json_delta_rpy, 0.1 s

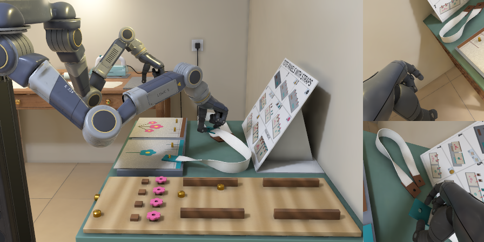R 603 37 57, 0 0 -100, 71 70 0, 20, tips 17 22 107, 17 71 108, 6 45 63, -10 41 57, -22 42 51. L 374 442 128, 0 0 -100, -100 0 0, 46, tips 15 -5 124, 15 -89 125, 6 -44 74, -10 -40 66, -21 -39 59. Base. Camera 571 -1152 473, -5 95 -30, 100 5 -1

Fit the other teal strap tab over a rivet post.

{"right": {"position": {"x": -8.9, "y": -4.0, "z": 0.4}, "rotation": {"roll": 0.0, "pitch": -0.1, "yaw": 4.0}, "grip": 0.05}}
